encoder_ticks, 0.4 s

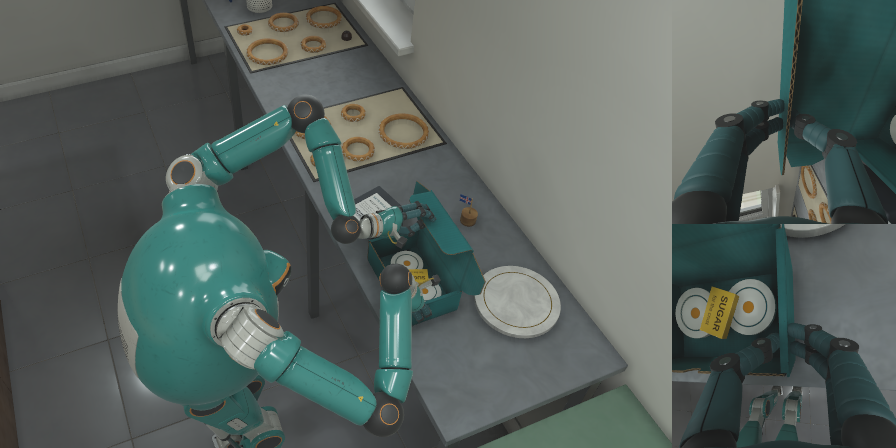R joints 52 50 -30 122 -128 95 -28, 489 -171 82, 44 14 -88, -1 -99 -16, 5, tips 0 -10 145, 12 11 146, -12 13 146. L joints 125 30 -106 111 -149 87 -55, 565 -33 243, 97 -1 -24, -24 -1 -97, 0, tips 0 9 144, 12 -6 146, -12 -6 146. Torso joints 472. Base. Camera -129 -1010 1548, 27 60 -75, 92 -40 1
2637,2617,1710,3432,594,3130,1733,5,0,-10,145,12,11,146,-12,13,146,3468,2386,836,3310,358,3033,1427,0,0,9,144,12,-6,146,-12,-6,146,472,0,0,2048

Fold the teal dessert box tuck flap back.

2636,2618,1711,3432,595,3129,1733,0,0,5,138,12,-1,141,-12,2,142,3471,2388,842,3308,373,3028,1418,0,0,-4,138,12,6,140,-12,6,140,472,0,0,2048
